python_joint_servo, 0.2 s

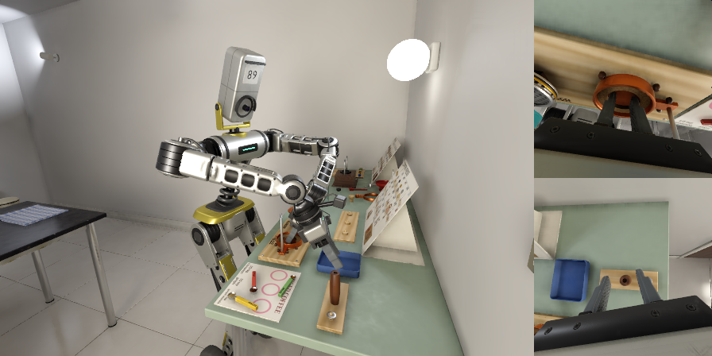R joints 105 48 -119 86 -81 43 5, 589 -237 946, 43 26 -86, 50 -86 0, 45. L joints 87 8 -113 86 -61 67 -99, 325 -35 835, -45 -13 -88, 26 -96 1, 25. Torso joints 405. Base. Camera 819 -798 1314, -59 76 -26, 80 60 -5
right.servo_j([1.835, 0.829, -2.078, 1.502, -1.408, 0.754, 0.093])
right.gripper.move(0.045)
left.servo_j([1.518, 0.144, -1.971, 1.496, -1.065, 1.175, -1.722])
left.gripper.move(0.025)
torso.move(0.405)
base.move(0.000, 0.000, 0.000)

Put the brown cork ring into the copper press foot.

right.servo_j([1.840, 0.830, -2.077, 1.503, -1.406, 0.759, 0.093])
left.servo_j([1.541, 0.149, -1.966, 1.514, -1.051, 1.180, -1.714])
torso.move(0.403)
